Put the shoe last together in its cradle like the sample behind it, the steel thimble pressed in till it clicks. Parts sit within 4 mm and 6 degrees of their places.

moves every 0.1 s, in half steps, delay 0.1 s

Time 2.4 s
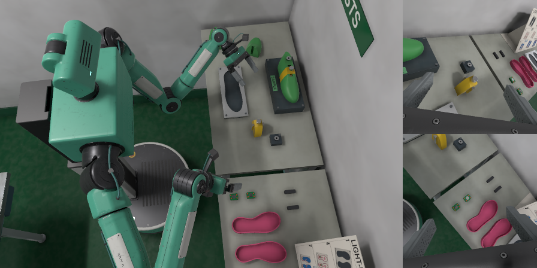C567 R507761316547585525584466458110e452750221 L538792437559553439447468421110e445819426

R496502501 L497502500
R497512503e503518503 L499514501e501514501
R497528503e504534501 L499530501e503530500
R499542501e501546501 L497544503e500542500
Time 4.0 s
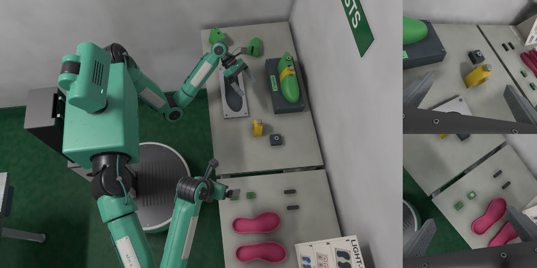C567 R507782316547585525584466458110e452771221 L538813437559553439447468421110e446840427

hold
L500500503501500499500
L507496507506498497500
L514494512509496494500e503500517
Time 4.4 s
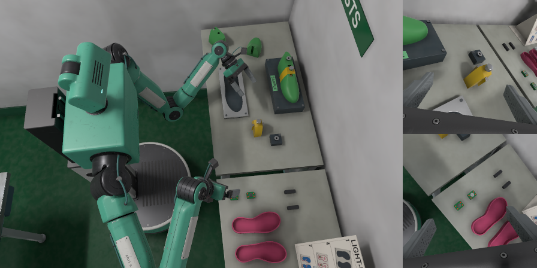C567 R507783315547585525584466458110e451771221 L539813437559553439447469421110e446840427

L524490516514494492500e502500526
L532490522519490490500e502500531
L539484526523490486500e504498538
L543480530527488482500e505498545
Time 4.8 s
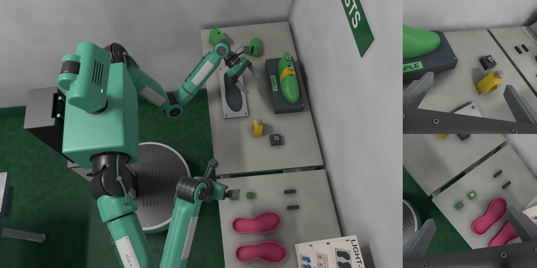C567 R507783316547585525584466458110e451771221 L545812441565556449450481415110e446840431

L547474535534488478500e505498551
L552470536540488475500e505496559
L556464538544488471500e504492565
L556458538549488467500e502488571
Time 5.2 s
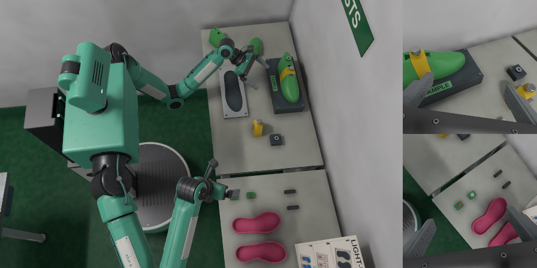C567 R507783315547585525584466458110e451771221 L556806447578555470457512411110e447839442

L555452536554492464500e501486576
L552446531560494461500e501482582
L548444523564498457500e497476586
L542444512569502456500e493472590
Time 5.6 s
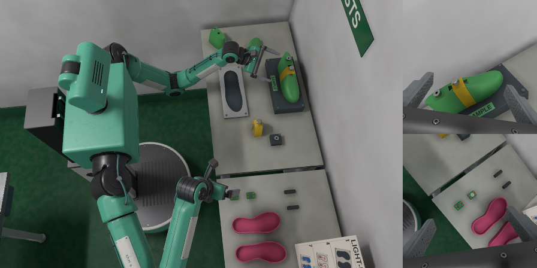C567 R507783316547585525584466458110e451771221 L568796454592540495471557423110e448836458

L534446498573508455500e491466592
L524450482579514455500e490462593
L513460468581520455500e487456593
L502470451586526453500e487450590
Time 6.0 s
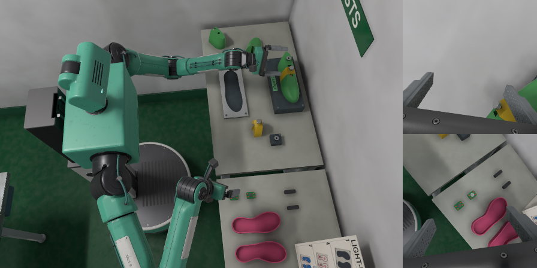C567 R507783316547585525584466458110e451771221 L575785452600509502492595469110e446829478

L494474433590532452500e493444582
L483482416596538452500e500440572
L475488402601542450500e510438560
L468500395603544448500e519438548
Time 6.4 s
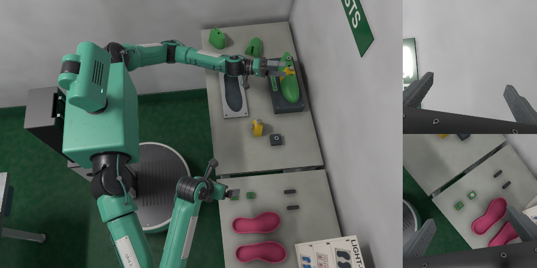C567 R507783316547585525584466458110e451771221 L573781437595482474526591533110e444818495

L462516397601544450500
L459538406603544454500e528440529
L459558423601544458500e528440523
L461582448601542464500e528442520
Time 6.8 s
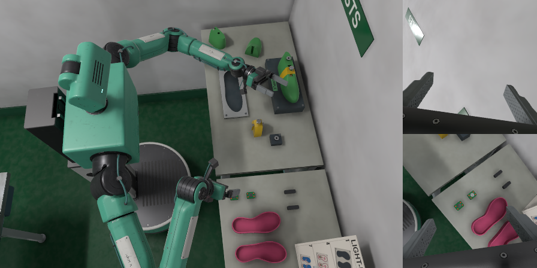C567 R507783316547585525584466458110e451771221 L566787416573488433566533567110e448806503

L466600477601540469500e527444519
L473616509604538475500e524446516
L479622545602534482500e520448514
L483620577601530486500e517448514
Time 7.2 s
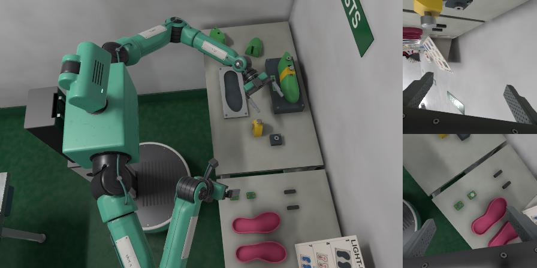C567 R507783316547585525584466458110e451771221 L560809414553532422584471546110e453794508

L490612610601526492500e512448516
L495596633598522495500
L497576650593518499500
L498554663589514503500
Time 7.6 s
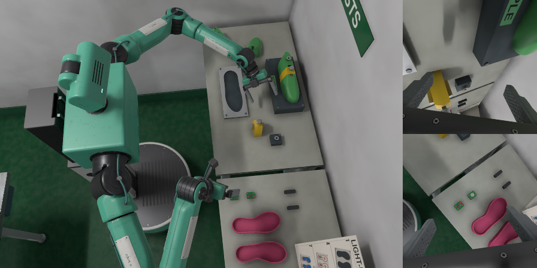C567 R507783316547585525584466458110e451770221 L558832438544576453586450500110e455783512

L497532670583508506500
L495514671579504507500
L493496663573500507500
L490482654568498507500
